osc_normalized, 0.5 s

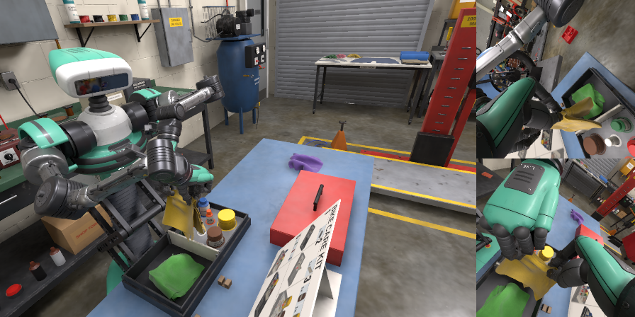R 563 -86 248, -14 1 -99, -12 99 3, 0, tips 17 38 125, 22 50 126, 6 46 124, -10 43 56, -22 42 51. L 484 -93 248, 33 1 -94, -10 99 -3, 0, tips 12 -36 125, 18 -47 124, 7 -48 126, -10 -43 56, -22 -42 51. Base. Camera 979 -441 663, -51 70 -49, 83 56 -5

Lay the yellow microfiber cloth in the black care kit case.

[-0.014, 0.006, -0.201, 0.000, 0.000, 0.000, 1.00, 0.000, 0.000, 0.000, 0.000, 0.000, 0.000, 0.000, 0.000, 0.000, 0.000, 0.000, 0.000, 0.000, 0.000, 0.000, -0.011, 0.006, -0.201, 0.000, 0.000, 0.000, 0.99, 0.000, 0.000, 0.000, 0.000, 0.000, 0.000, 0.000, 0.000, 0.000, 0.000, 0.000, 0.000, 0.000, 0.000, 0.000, 0.000, 0.000, 0.000]
